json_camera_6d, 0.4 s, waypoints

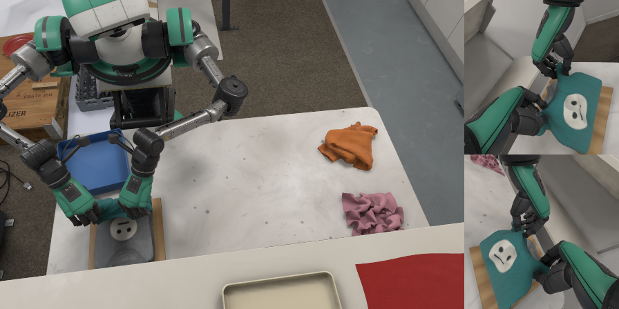R -384 159 976, -2 54 84, 70 61 -37, 4, tips 17 41 122, 18 61 126, 4 59 125, -13 54 121, -28 55 109. L -268 145 991, -1 53 85, 43 -76 48, 0, tips 18 -45 122, 28 -60 126, 3 -54 125, -12 -50 122, -28 -52 109. Base. Camera 1093, 2 -53 -85
{"right": {"position": [-0.384, 0.159, 0.976], "rotation": [0.712, -0.585, 0.389, 0.702, 0.610, -0.369], "gripper": 0.004, "thumb": [0.017, 0.041, 0.122], "index": [0.018, 0.061, 0.126], "middle": [0.004, 0.059, 0.125], "ring": [-0.013, 0.054, 0.121], "little": [-0.028, 0.055, 0.109]}, "left": {"position": [-0.268, 0.145, 0.991], "rotation": [-0.901, -0.373, 0.220, 0.433, -0.762, 0.481], "gripper": 0.000, "thumb": [0.018, -0.045, 0.122], "index": [0.028, -0.060, 0.126], "middle": [0.003, -0.054, 0.125], "ring": [-0.012, -0.050, 0.122], "little": [-0.028, -0.052, 0.109]}, "base": [0.000, 0.000, 0.000]}

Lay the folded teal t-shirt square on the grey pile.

{"right": {"position": [-0.394, 0.216, 1.011], "rotation": [0.699, -0.597, 0.394, 0.715, 0.597, -0.363], "gripper": 0.000, "thumb": [0.019, 0.065, 0.110], "index": [0.019, 0.041, 0.118], "middle": [0.004, 0.051, 0.121], "ring": [-0.013, 0.053, 0.121], "little": [-0.028, 0.055, 0.109]}, "left": {"position": [-0.279, 0.200, 1.026], "rotation": [-0.910, -0.357, 0.212, 0.415, -0.771, 0.483], "gripper": 0.000, "thumb": [0.019, -0.069, 0.109], "index": [0.020, -0.039, 0.118], "middle": [0.004, -0.047, 0.121], "ring": [-0.012, -0.050, 0.122], "little": [-0.028, -0.052, 0.109]}, "base": [0.000, 0.000, 0.000]}
